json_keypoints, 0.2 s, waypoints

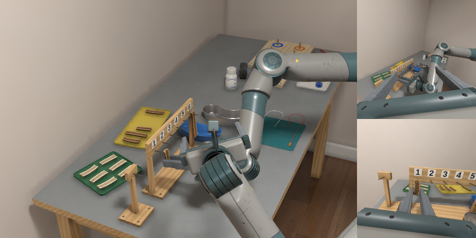R 774 95 145, 96 -21 -21, -23 -97 -8, 21. L 604 275 383, 24 -93 -27, -92 -30 24, 128. Base. Camera 426 1259 1051, 22 -82 -53, -97 -23 -4
{"right": {"points": [659.0, 120.0, 169.6, 778.3, 114.5, 146.5, 769.0, 75.0, 143.1]}, "left": {"points": [575.2, 387.3, 414.6, 535.5, 252.8, 400.2, 672.1, 297.6, 365.1]}, "base": [0.0, 0.0, 0.000]}

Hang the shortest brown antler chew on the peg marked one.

{"right": {"points": [663.6, 118.2, 169.3, 782.7, 111.6, 146.1, 773.9, 74.5, 143.0]}, "left": {"points": [575.2, 387.2, 414.8, 535.5, 252.7, 400.4, 672.0, 297.5, 365.0]}, "base": [-0.1, 0.0, 0.000]}
